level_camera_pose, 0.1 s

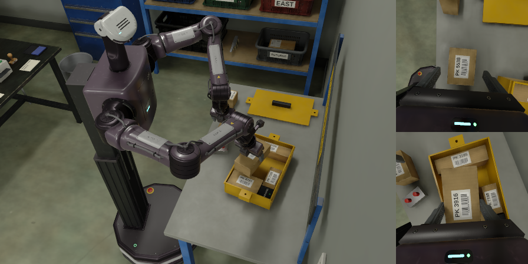R 149 1150 931, 21 94 27, 78 1 -62, 79. L 49 1207 1188, 13 94 32, 92 0 -38, 102. Base. Camera 1305, -5 73 68, 100 7 0
R537788483521594527578501438079 L512802547513594532592500462102 B500500500

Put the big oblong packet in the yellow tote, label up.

R540789490517594530587500450076
